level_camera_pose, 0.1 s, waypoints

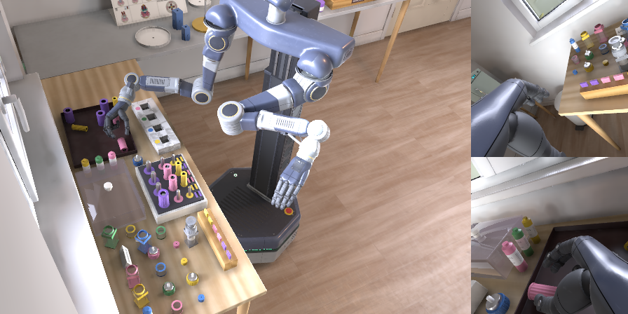R -393 1373 1349, 32 57 -75, -92 0 -40, 41, tips 15 19 124, 24 75 126, 6 74 125, -10 40 66, -21 39 60. L 239 1200 935, -11 98 -17, 55 20 81, 96, tips 15 12 123, 21 -106 124, 4 -106 125, -13 -107 122, -28 -104 102. Base. Camera 1442, 5 74 67, 100 -7 0
R402843587532557425408500460041t500500500i500500500m500500500r500500500l500500500 L560800484489598483555520581096t500500500i500500500m500500500r500500500l500500500 B500500500

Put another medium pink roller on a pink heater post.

R402853587532558425408500460041t499499500i500501500m500501500 L560800484489598484555520581096 B500501500
